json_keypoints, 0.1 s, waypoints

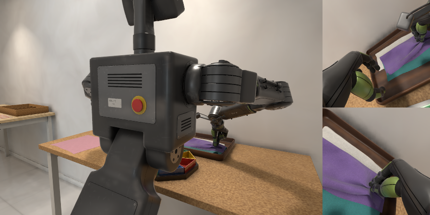R 584 -69 36, 7 7 -100, 100 1 7, 0, tips 14 41 126, 23 47 125, 6 50 127, -10 41 57, -22 41 52. L 467 121 129, 13 -6 -99, -99 1 -13, 43, tips 15 -18 124, 23 -75 125, 6 -76 125, -10 -40 66, -21 -39 59. Base. Camera -444 -347 386, 84 52 -14, 53 -85 1
{"right": {"points": [575.8, -76.6, 155.4, 574.1, -68.8, 35.2, 594.0, -68.7, 36.6], "thumb": [13.9, 40.6, 125.7], "index": [23.4, 47.0, 124.6], "middle": [6.5, 50.4, 127.2], "ring": [-9.7, 40.9, 57.4], "little": [-21.6, 40.7, 51.9]}, "left": {"points": [451.1, 128.6, 248.1, 435.7, 121.8, 125.2, 497.9, 121.0, 133.5], "thumb": [14.7, -17.9, 124.4], "index": [23.5, -75.3, 125.5], "middle": [6.3, -75.9, 125.2], "ring": [-9.6, -40.4, 66.0], "little": [-21.3, -38.9, 59.3]}, "base": [0.0, 0.0, 0.000]}

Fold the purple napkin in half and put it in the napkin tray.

{"right": {"points": [573.1, -74.9, 165.5, 572.1, -67.0, 45.4, 592.7, -66.8, 47.0], "thumb": [19.7, 82.2, 104.1], "index": [17.3, 29.3, 115.7], "middle": [3.6, 28.9, 113.6], "ring": [-10.6, 42.2, 56.0], "little": [-21.6, 41.7, 50.9]}, "left": {"points": [449.9, 128.4, 248.1, 435.4, 121.4, 125.1, 497.8, 120.6, 133.9], "thumb": [14.8, -17.8, 124.4], "index": [23.4, -75.3, 124.7], "middle": [6.2, -75.5, 125.1], "ring": [-9.6, -40.5, 65.8], "little": [-20.8, -39.0, 59.2]}, "base": [-0.1, -0.2, -0.001]}
